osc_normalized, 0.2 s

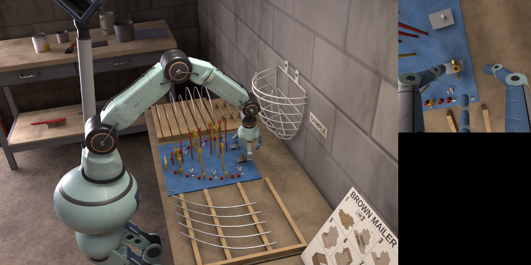R 558 64 872, 2 14 -99, 74 -67 -8, 80, tips 0 -48 146, 41 24 147, -41 24 147. Base. Camera 126 -1310 1871, 14 84 -53, 98 -20 -7

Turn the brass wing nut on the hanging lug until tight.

[0.020, -0.002, -0.035, -0.198, -0.018, 0.238, -0.13, 0.000, 0.000, 0.000, 0.000, 0.000, 0.000, 0.000, 0.000, 0.000, 0.000, 0.000, 0.000]
